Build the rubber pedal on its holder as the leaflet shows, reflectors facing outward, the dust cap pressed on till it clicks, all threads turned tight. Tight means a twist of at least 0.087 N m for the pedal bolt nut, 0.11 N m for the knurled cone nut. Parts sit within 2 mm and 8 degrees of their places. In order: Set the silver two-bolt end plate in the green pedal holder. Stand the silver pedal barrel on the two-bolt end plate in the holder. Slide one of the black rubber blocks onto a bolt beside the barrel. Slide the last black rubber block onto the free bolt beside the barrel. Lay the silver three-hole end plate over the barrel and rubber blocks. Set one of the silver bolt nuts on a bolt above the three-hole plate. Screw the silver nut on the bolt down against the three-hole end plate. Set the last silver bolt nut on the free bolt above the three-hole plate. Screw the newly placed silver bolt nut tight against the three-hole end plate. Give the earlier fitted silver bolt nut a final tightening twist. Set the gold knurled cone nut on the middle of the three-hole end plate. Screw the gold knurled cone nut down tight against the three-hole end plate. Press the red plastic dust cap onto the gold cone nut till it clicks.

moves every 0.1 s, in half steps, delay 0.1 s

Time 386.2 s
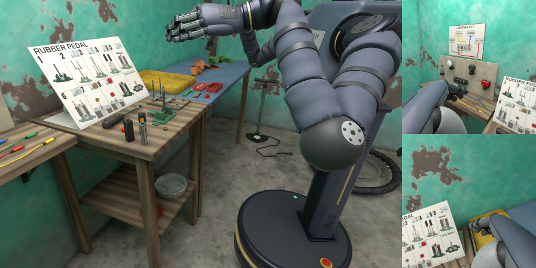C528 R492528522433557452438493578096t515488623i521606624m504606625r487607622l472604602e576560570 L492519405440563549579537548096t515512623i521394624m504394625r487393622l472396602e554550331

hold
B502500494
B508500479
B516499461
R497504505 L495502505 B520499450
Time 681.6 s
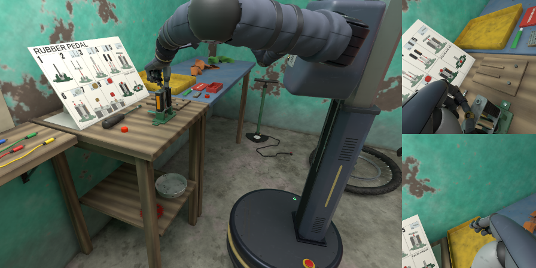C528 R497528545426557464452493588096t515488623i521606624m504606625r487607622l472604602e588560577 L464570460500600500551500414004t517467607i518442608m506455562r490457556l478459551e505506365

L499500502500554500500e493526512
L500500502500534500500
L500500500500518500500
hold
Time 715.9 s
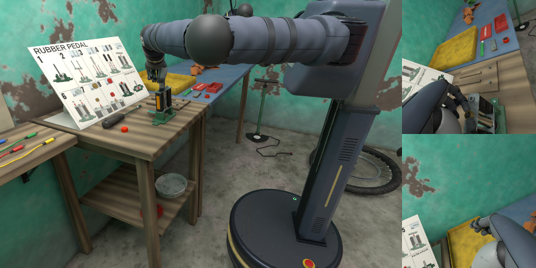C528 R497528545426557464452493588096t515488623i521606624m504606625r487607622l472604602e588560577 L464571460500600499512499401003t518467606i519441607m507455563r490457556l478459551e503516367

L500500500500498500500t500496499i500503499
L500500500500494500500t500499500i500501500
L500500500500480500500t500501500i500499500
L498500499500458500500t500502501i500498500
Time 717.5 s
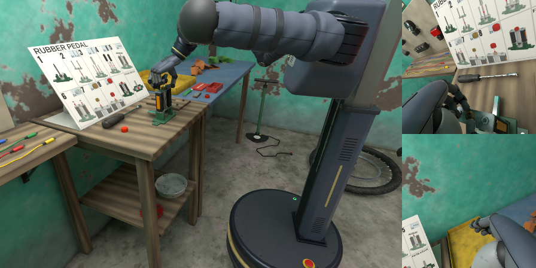C528 R497528545426557464452493588096t515488623i521606624m504606625r487607622l472604602e588560577 L465571459499600501594500535006t518469607i518438608m507456569r490459560l478460554e499509386

L502502500498458499500t500499499l501500501
L502502500500476498500
hold
Ll500501501
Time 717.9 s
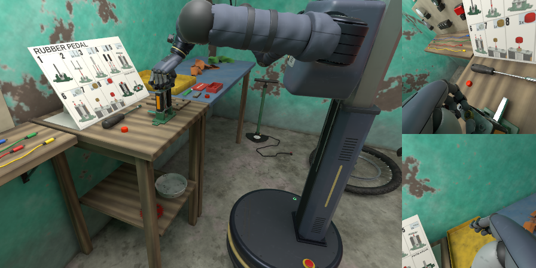C528 R497528545426557464452493588096t515488623i521606624m504606625r487607622l472604602e588560577 L466571459500600500580500560006t517469606i518438608m507456569r490459561l479460555e498510395

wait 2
Li500505500m500500505r500501505l501501504
hold
L500500498500502500500i500505500
Lt500497499i500501499l500499500
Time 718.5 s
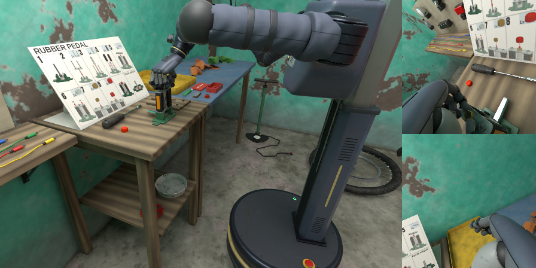C528 R497528545426557464452493588096t515488623i521606624m504606625r487607622l472604602e588560577 L465571459500600500580500560004t517468606i518441608m507457573r490460566l479462560e498510395

L500502500500502500500t500495498i500502498m500500498r500500498l500499498
L500502500500504500500t501493497i501504497m500500497r500500497l500500497
L500500500500506500500m500500497r500500497l501500497
L498500500500512500500t501494498i501506498m500500497r500500497
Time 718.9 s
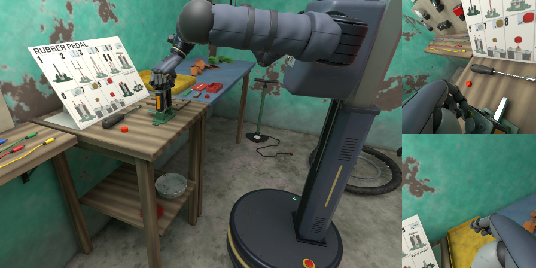C528 R497528545426557464452493588096t515488623i521606624m504606625r487607622l472604602e588560577 L466571459500600500582500558003t517467606i518441607m507456572r490460564l479461558e498510395

L498500499500538500500t500496499i500504499m500500497r500500497l501499498
L498500499500566498500i500503499m500500497r500500497l500500498
L496500501501590498500m500500497r500500497l500500498e512488421
L496500501502606500500t500495498i501504498m500500497r500500497l500500498
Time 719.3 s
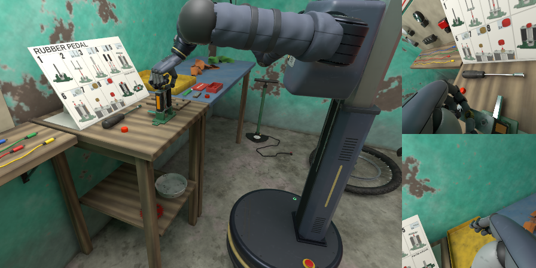C528 R497528545426557464452493588096t515488623i521606624m504606625r487607622l472604602e588560577 L465571459500600499595500532003t518467606i518441608m507456568r491460561l479460555e498509388

L498500499502612500500t500494497m500500497l500499498
L498500499502610500500i501505498r499499498e523496426
L496500501502596500500t500494497m500499498l500499499
L498500500502580500500r500499499l500499499
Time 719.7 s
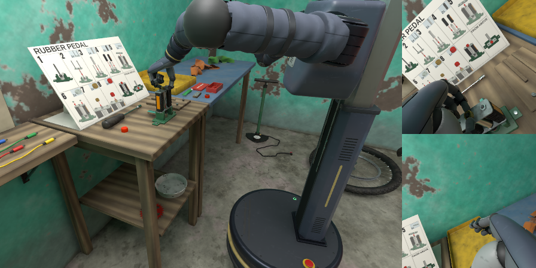C528 R497528545426557464452493588096t515488623i521606624m504606625r487607622l472604602e588560577 L465571459501600499588499453003t518467606i518441607m507456564r490460558l479460552e503508370

L498500500502572500500i501506497r500499499e507508480
L498500500502570500500
L498500500502568500500
L499500502502562500500t499494497r500499499
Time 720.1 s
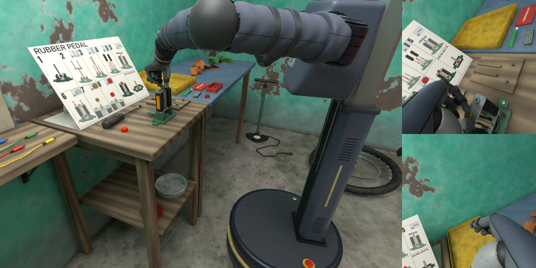C528 R497528545426557464452493588096t515488623i521606624m504606625r487607622l472604602e588560577 L465571459500600499547499412003t518467606i518441608m507455563r490459557l478459551e504510365

L499500502500546498500
L498500500500528498500
L498500500500514500500
hold
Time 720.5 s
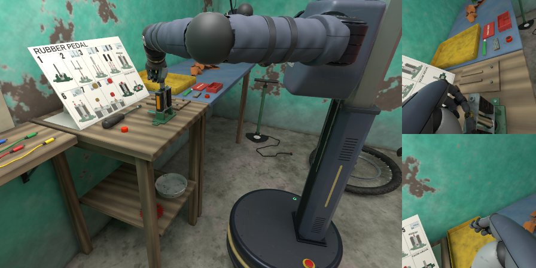C528 R497528545426557464452493588096t515488623i521606624m504606625r487607622l472604602e588560577 L464571460500600499514500401003t519467606i518441607m507455563r490458556l478459551e503516367

hold
L498500500500494498500i501505498r500499500
L498500500500486498500t500498499i501502499
L498500499500466498500t500501500i500499500r500501500
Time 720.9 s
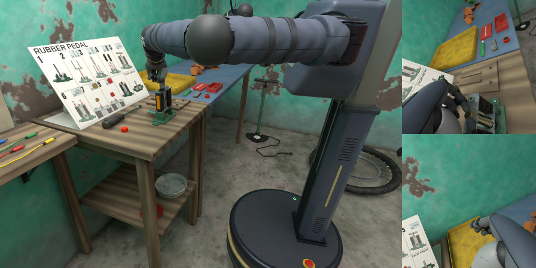C528 R497528545426557464452493588096t515488623i521606624m504606625r487607622l472604602e588560577 L464571460499600500513500401003t518467606i518441607m507455563r490458556l478459551e503516367

L500498498500444498500t500502500i499498500r500501500
L500498498500434498500t500502500
L502500500500430500500e502480500
L502500500500428500500
